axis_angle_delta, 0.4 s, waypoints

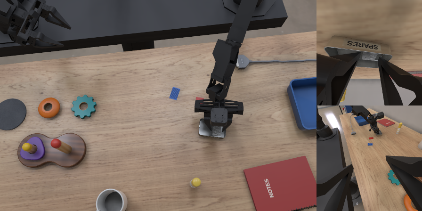R 305 -193 240, 29 79 -54, 96 -26 13, 66. L 581 255 19, 56 -1 -83, 22 97 14, 36. Camera 788 55 894, -34 1 -94, 11 99 -3

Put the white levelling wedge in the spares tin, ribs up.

right position: 0.0 0.0 0.0; rotation: -0.07 -0.88 -0.46 0.1
left position: -0.2 0.0 0.0; rotation: -0.47 0.81 0.34 0.3; gripper: 3.2
